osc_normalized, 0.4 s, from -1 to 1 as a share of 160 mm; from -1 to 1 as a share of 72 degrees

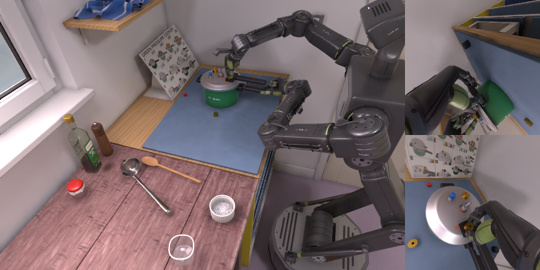R 590 -249 187, 0 0 -100, 55 -83 0, 17, tips 15 30 124, 23 63 125, 6 61 125, -10 42 57, -22 41 51. L 420 -253 114, 95 1 -30, 7 96 27, 23, tips 15 -27 124, 23 -64 125, 6 -67 125, -10 -43 56, -22 -42 51. Base. Camera 231 899 877, 32 -67 -67, -93 -37 -7

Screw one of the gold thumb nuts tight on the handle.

[-0.007, 0.004, -0.005, -0.002, 0.005, -0.554, 0.96, -0.004, 0.012, -0.005, 0.000, 0.000, 0.000, 0.001, 0.006, -0.001, -0.001, 0.006, -0.006, 0.000, 0.000, 0.000, 0.002, 0.001, -0.001, 0.000, 0.000, 0.000, 0.84, 0.000, 0.000, 0.000, 0.000, 0.000, 0.000, 0.000, 0.000, 0.000, 0.000, 0.000, 0.000, 0.000, 0.000, 0.000, 0.000, 0.000, 0.000]
